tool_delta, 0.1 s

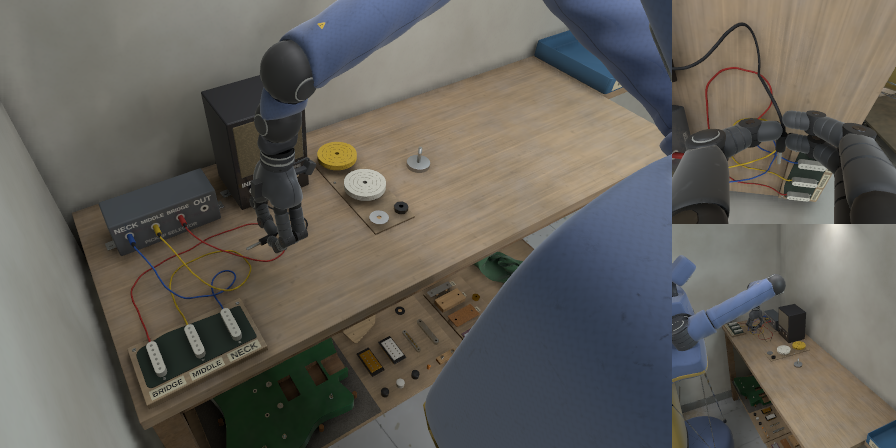R -121 728 683, -10 99 -8, 61 0 -79, 1, tips 0 -14 159, 15 7 160, -15 13 160. Base. Camera 821, 0 71 70, 100 0 0

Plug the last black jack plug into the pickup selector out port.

R484485505507499548499t500504498i500498499m500495498 B500500500
